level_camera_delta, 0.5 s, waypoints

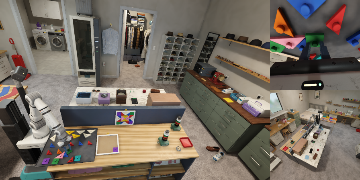R -507 1221 718, 30 93 -23, 62 -1 78, 26. Base. Camera 1255, 7 53 85, 99 -13 0

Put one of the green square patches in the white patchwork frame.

R500499500500500500474 B500500500
